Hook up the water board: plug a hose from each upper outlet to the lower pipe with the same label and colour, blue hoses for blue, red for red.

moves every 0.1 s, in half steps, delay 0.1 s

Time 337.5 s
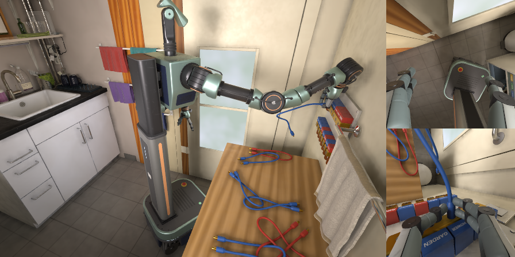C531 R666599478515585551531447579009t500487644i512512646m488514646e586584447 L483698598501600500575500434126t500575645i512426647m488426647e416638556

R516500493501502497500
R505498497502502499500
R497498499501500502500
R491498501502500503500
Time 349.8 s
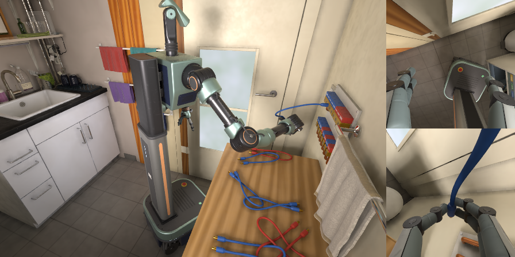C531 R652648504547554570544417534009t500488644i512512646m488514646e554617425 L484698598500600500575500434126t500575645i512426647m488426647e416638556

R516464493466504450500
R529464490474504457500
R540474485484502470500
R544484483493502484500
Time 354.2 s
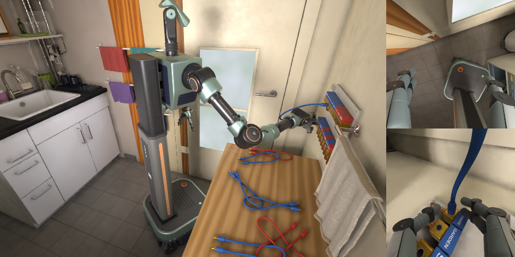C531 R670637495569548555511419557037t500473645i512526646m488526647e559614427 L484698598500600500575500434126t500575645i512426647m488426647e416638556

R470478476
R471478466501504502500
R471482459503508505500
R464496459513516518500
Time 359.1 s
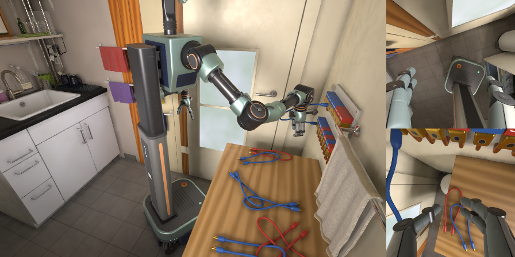C531 R638634474518597517493519402036t500473645i512526646m488526646e559584423 L484670598500600500575500434126t500575645i512426647m488426647e416611556

R497456499e500458500 L498458501e500458500
R497458499e500460500 L498460501e500458500
R497458499e498458501 L498458501e500458500
R497462499e499462503 L497464499e502458499
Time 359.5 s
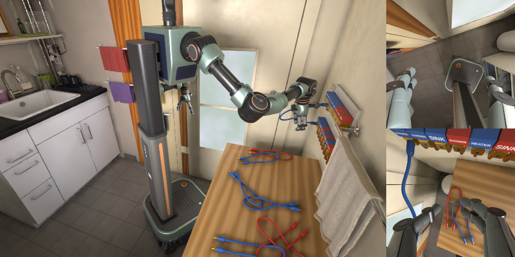C531 R638626473518597517493519402036t500473645i512526646m488526646e559577423 L484662598500600500575500434126t500575645i512426647m488426647e416604556

R497472502e498470504 L497474499e502462499
R497486502
hold
hold
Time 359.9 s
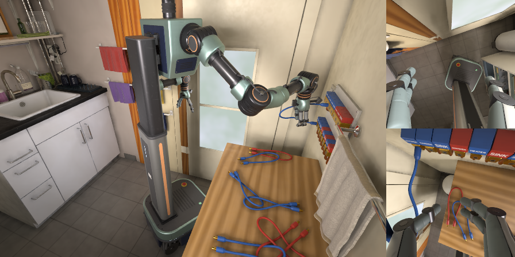C531 R637621474518597517493519402036t500473645i512526646m488526646e558571424 L484657598500600500575500434126t500575645i512426647m488426647e416597556

L498496501
hold
hold
B499501493
B496502481
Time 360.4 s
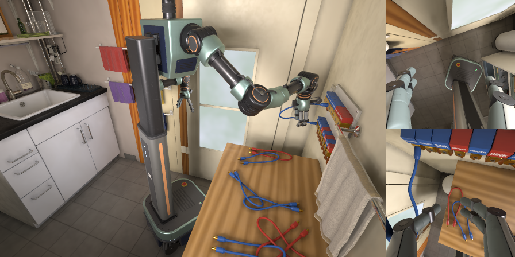C531 R638621474518597517493519402036t500473645i512526646m488526646e558571424 L484657598500600500575500434126t500575645i512426647m488426647e416597556

B493504466
B491505453
B489506440
B487507430
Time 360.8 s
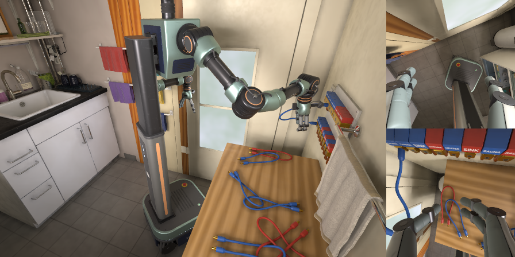C531 R632621459519597516485519403036t500473645i512526646m488526646e548571416 L489657596500600500569500428126t500575645i512426647m488426647e418597560

B486509424
B486509424
B486509422
B487508426
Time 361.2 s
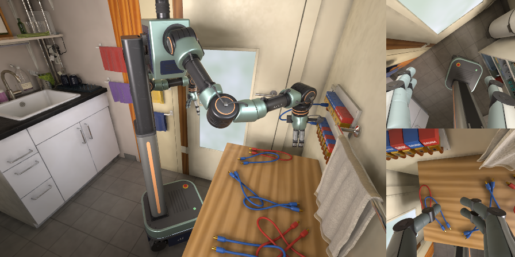C531 R608621420522597511462519409036t500473645i512526646m488526646e513571397 L502657587500600500550500413126t500575645i512426647m488426647e425597570

B488507434
B489506444
B491505456
B494504468
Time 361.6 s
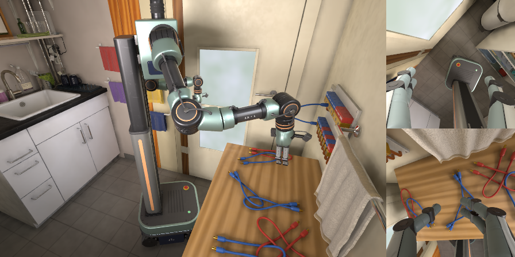C531 R584621396524597507447519418036t500473645i512526646m488526646e489571390 L510657578500600500534500406126t500575645i512426647m488426647e431597575

B498502484
hold
hold
hold
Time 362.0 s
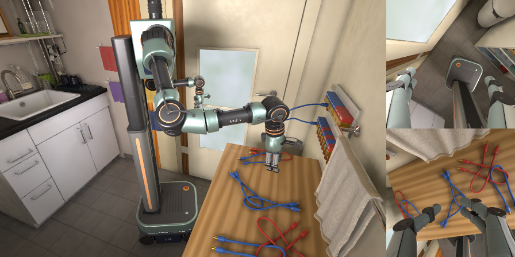C531 R578621391524597505443519420036t500473645i512526646m488526646e485571389 L512657577500600500530500404126t500575645i512426647m488426647e432597576

hold
hold
hold
hold
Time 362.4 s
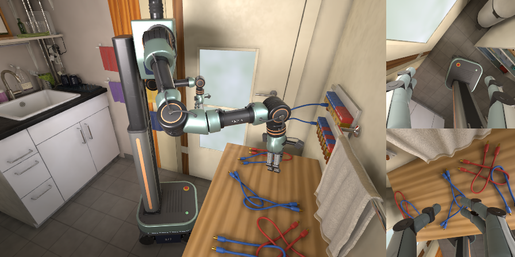C531 R579621391524597505443519420036t500473645i512526646m488526646e485571389 L512657576500600500530500404126t500575645i512426647m488426647e432597576

hold
R491520508502510503500
R480544514505520509500
R469568523507530512500
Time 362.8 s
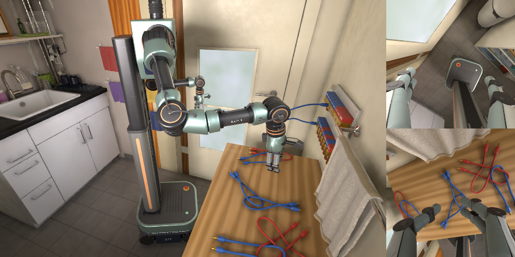C531 R578622391524597505441519421036t500473645i512526646m488526646e485572390 L512657577500600500530500404126t500575645i512426647m488426647e432597576

R462582530509538515500
R456596535508546518500
R456598535507550519500
R452598538502552520500
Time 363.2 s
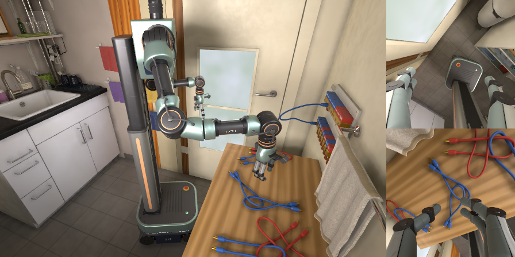C531 R571639397515599507421516441036t500473645i512526646m488526646e483580397 L512657577500600500530500404126t500575645i512426647m488426647e432597576

R451592539501550518500
R455582534500546516500
R462570527498540513500
R475558520496530509500
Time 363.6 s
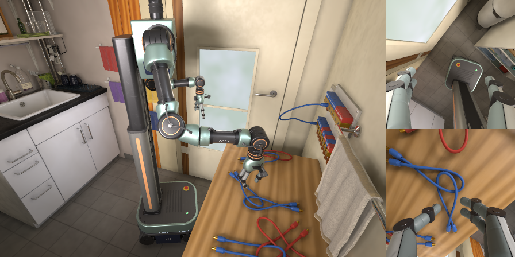C531 R561661405502600505403504476036t500473645i512526646m488526646e481590410 L512657577500600500530500404126t500575645i512426647m488426647e432597576

R485546514496518505500
R494524506498508501500
R497508502
hold
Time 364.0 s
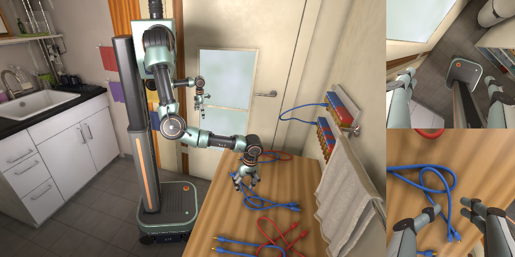C531 R558669407500600503401500488036t500473645i512526646m488526646e481592414 L512657577500600500530500404126t500575645i512426647m488426647e432597576

hold
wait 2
R500498500
hold
hold
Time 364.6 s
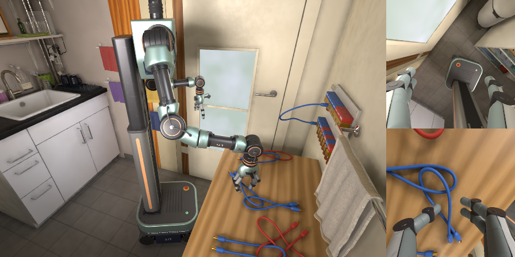C531 R558669407500600503401500488036t500473645i512526646m488526646e481592413 L512657577500600500530500404126t500575645i512426647m488426647e432597576

hold
R501514502500494500500t500504500i500495500m500495500
R503532501500488500500
R505542501500486500500t500504500m500495500
R505540501500486500500t500504500i500496500m500496500
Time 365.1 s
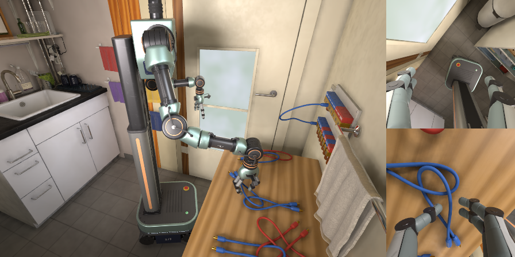C531 R559674407499600504402500483029t500476645i512522646m488522646e483593415 L512657577500600500530500404126t500575645i512426647m488426647e432597576

R502534503t500507499i500495499m500495499
R498524501499496498500t500502500i500498500m500498500
R496516500t500506499i500495499m500495499
R497510499t500499501i500501501m500501501
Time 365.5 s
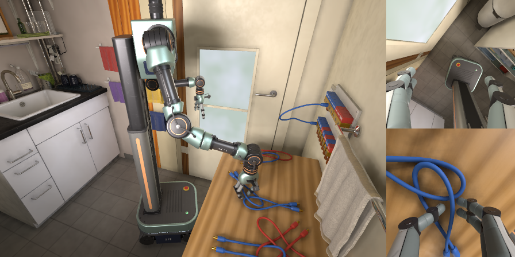C531 R559681407499600503403500477020t500481645i512518646m488518646e487594419 L512657577500600500530500404126t500575645i512426647m488426647e432597576

Ri500501501
Rt500497501i500502501
Rt500497501
Rt500496501i500502501m500502500
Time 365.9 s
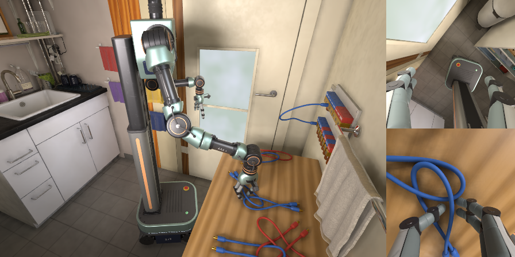C531 R559681407499600503403500477019t500482645i512518646m488518646e487594419 L512657577500600500530500404126t500575645i512426647m488426647e432597576

Rt500502501i500498501m500496500
Rt500503501i500497501
Rt500504500
Rt500505500i500495500m500495500
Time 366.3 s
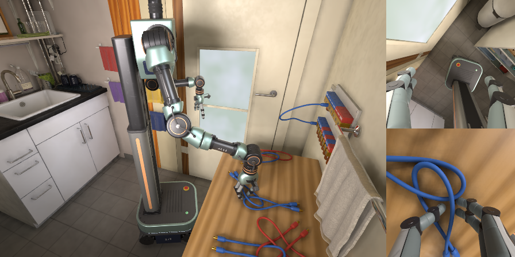C531 R559681407500600503403500477017t500483646i512518647m488515646e487594419 L512657577500600500530500404126t500575645i512426647m488426647e432597576

R498506501t500505500i500495500
Ri500495500
Ri500495500m500498500
Rt500506498i500496499m500496499
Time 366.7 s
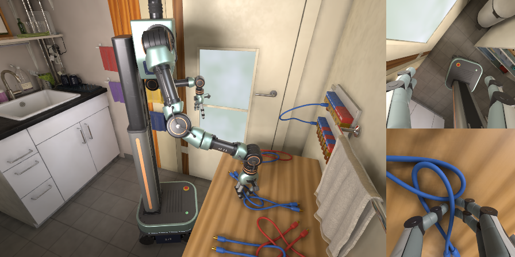C531 R560681407500600503403500477008t500487646i512514647m488511647e487594419 L512657577500600500530500404126t500575645i512426647m488426647e432597576

Rt500517492i500487495m500487495
Rt500524487i500482492m500482491
Rt500515492i500488495m500488494
Rt500505498i500496499m500494498
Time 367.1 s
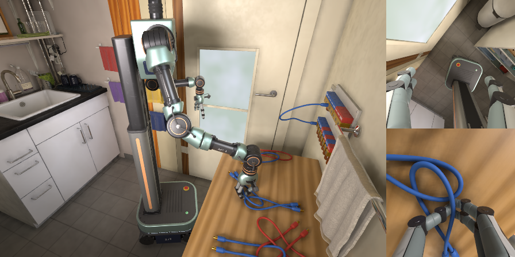C531 R559682407499600503403500477000t500499641i512505643m488505644e487594419 L512657577500600500530500404126t500575645i512426647m488426647e432597576

Rt500498502i500502502m500499501
Rt500494504i500505503m500502502
hold
hold
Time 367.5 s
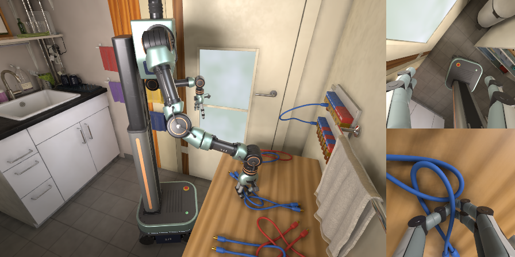C531 R560681407499600503403500477000t500495643i512507644m488506645e487594419 L512657577500600500530500404126t500575645i512426647m488426647e432597576

hold
Rt500496502i500504502m500502501
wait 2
R496488500
R496472500
R497452499500494500500t500496501i500501501m500503501
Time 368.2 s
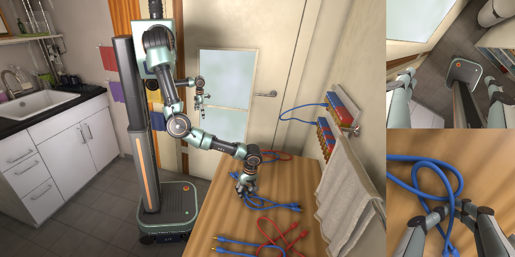C531 R559680407499600503403500477000t500492645i512510646m488507646e487594419 L512657577500600500530500404126t500575645i512426647m488426647e432597576

R493442500500486500500
R491446501500472500500t500497500
R489460502500462500500
R488472503500456500500
